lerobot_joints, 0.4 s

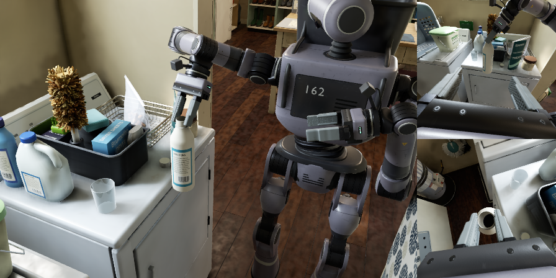R joints 140 69 -118 116 -94 78 52, 468 -353 266, 56 -8 -82, -12 -99 1, 32. L joints 44 -3 -11 116 68 -93 154, 419 -10 300, 17 -95 -26, -98 -13 -14, 94. Torso joints 427. Camera 1235 62 738, -78 -34 -52, -41 91 1
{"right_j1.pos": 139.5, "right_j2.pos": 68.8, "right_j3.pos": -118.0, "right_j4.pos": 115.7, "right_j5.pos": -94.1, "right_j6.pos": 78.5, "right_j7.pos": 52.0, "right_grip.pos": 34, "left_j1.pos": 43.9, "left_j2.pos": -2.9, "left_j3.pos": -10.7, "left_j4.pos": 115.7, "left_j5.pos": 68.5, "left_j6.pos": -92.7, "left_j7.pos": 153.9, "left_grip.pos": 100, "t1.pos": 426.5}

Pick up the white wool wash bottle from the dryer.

{"right_j1.pos": 136.3, "right_j2.pos": 58.9, "right_j3.pos": -114.7, "right_j4.pos": 119.1, "right_j5.pos": -89.2, "right_j6.pos": 70.7, "right_j7.pos": 51.3, "right_grip.pos": 27, "left_j1.pos": 31.1, "left_j2.pos": -4.7, "left_j3.pos": -13.9, "left_j4.pos": 108.9, "left_j5.pos": 67.1, "left_j6.pos": -84.1, "left_j7.pos": 140.6, "left_grip.pos": 100, "t1.pos": 427.9}
